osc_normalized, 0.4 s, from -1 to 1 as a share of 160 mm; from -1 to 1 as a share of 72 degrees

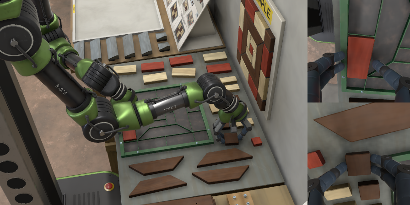R 626 -153 19, 0 0 -100, -99 13 0, 41, tips 0 -30 145, 12 29 147, -12 29 147. L 292 -46 30, 0 -9 -100, 100 0 0, 50, tips 0 34 145, 12 -33 146, -12 -33 146. Base. Camera 323 -1066 1107, 5 72 -69, 99 -14 -8

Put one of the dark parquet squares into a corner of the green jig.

[0.000, 0.000, 0.000, 0.000, 0.000, 0.000, 0.59, 0.000, 0.021, -0.007, 0.000, -0.022, -0.009, 0.000, -0.022, -0.009, 0.027, 0.008, 0.073, 0.000, -0.004, 0.007, 0.16, 0.000, 0.000, 0.000, 0.000, -0.007, -0.004, 0.000, 0.000, 0.000, 0.000, 0.000, 0.000]
